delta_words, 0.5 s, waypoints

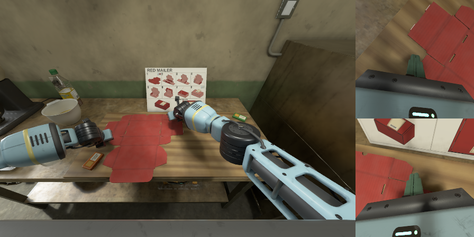R -29 520 591, -27 76 59, 90 -1 43, 0. L -392 521 397, -24 84 48, 90 1 44, 0. Base. Head 0 42. Camera 1428, 0 67 74, 100 0 0

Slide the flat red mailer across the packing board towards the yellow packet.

R right 40 down 4 near 35 tipnear 1 open 5 L right 51 down 3 near 27 tipnear 1 open 5
